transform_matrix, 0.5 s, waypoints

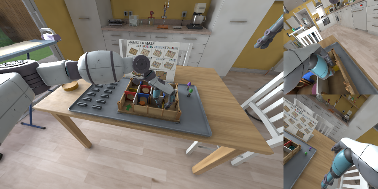R 693 -350 367, 0 0 -100, 100 0 0, 119, tips 21 -14 152, 30 130 154, 6 130 155. L 643 -23 65, -12 -11 -99, -1 99 -11, 10, tips 21 -43 153, 29 -73 154, 5 -74 154. Base. Head 12 42. Camera 262 17 476, 73 15 -67, 21 -98 0
right matrix: 0.000 1.000 0.001 0.693 1.000 0.000 0.000 -0.350 0.000 0.001 -1.000 0.367; gripper: 0.119; thumb: 0.021 -0.014 0.152; index: 0.030 0.130 0.154; middle: 0.006 0.130 0.155
left matrix: -0.992 -0.008 -0.124 0.643 0.005 0.994 -0.109 -0.023 0.124 -0.109 -0.986 0.065; gripper: 0.010; thumb: 0.021 -0.043 0.153; index: 0.029 -0.073 0.154; middle: 0.005 -0.074 0.154
base: 0.000 0.000 0.000
head: 0.209 0.734

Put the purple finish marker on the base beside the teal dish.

left matrix: -0.993 -0.050 -0.107 0.657 -0.039 0.994 -0.104 -0.033 0.112 -0.099 -0.989 0.124; gripper: 0.029; thumb: 0.021 -0.033 0.154; index: 0.029 -0.083 0.155; middle: 0.005 -0.083 0.155
